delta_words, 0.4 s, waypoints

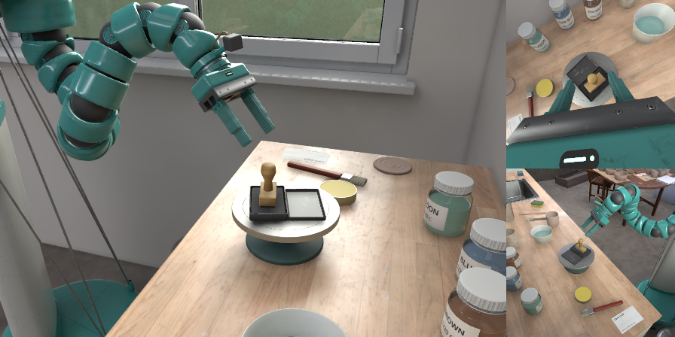R 4 279 709, 57 73 -38, -56 0 -83, 62. Camera 501, 0 44 90, 100 0 0

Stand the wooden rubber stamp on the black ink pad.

R left 5 up 18 away 4 tipaway 0
